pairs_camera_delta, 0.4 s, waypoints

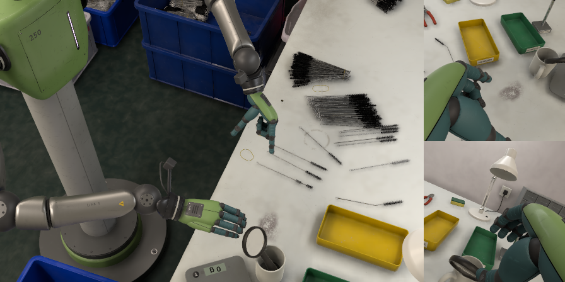R 46 198 1457, 62 41 67, 75 -6 -66, 56, tips 15 11 124, 21 82 126, 4 82 126, -13 83 121, -27 85 109. L 116 0 1625, -35 87 34, -89 -42 16, 72, tips 15 12 123, 16 -105 124, 6 -44 74, -10 -40 66, -21 -39 60. Camera 2227, -4 -60 -80

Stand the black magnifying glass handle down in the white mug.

R: position x=-2 y=-3 z=-5 rotation rx=+0.1 ry=-0.1 rz=-0.1 grip=+1 thumb thumb_x=+0 thumb_y=-1 thumb_z=+0 index index_x=+0 index_y=+0 index_z=+0 middle middle_x=+0 middle_y=+0 middle_z=+0 ring ring_x=+0 ring_y=+0 ring_z=+0 little little_x=+0 little_y=+0 little_z=+0 | L: position x=+0 y=+0 z=+0 grip=-1 thumb thumb_x=+0 thumb_y=+0 thumb_z=+0 index index_x=+0 index_y=+0 index_z=+0 middle middle_x=+0 middle_y=+1 middle_z=-1 ring ring_x=+0 ring_y=+0 ring_z=+0 little little_x=+0 little_y=+0 little_z=+0
